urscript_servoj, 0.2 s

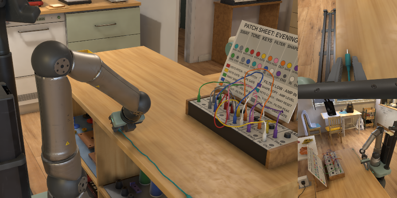R joints -37 -11 -24 141 54 51 68, 307 209 16, 1 71 -71, 100 -1 -1, 21. Torso joints 270. Base. Camera -234 -982 677, 45 80 -39, 87 -49 0
servoj([-0.6510, -0.1841, -0.4206, 2.4537, 0.9436, 0.8961, 1.1859])
rq_move(207)
set_torso([0.270])
set_base([0.000, 0.000, 0.0000])

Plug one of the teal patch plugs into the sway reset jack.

servoj([-0.6514, -0.1828, -0.4207, 2.4550, 0.9449, 0.8944, 1.1842])
rq_move(245)
set_base([0.000, 0.000, 0.0001])
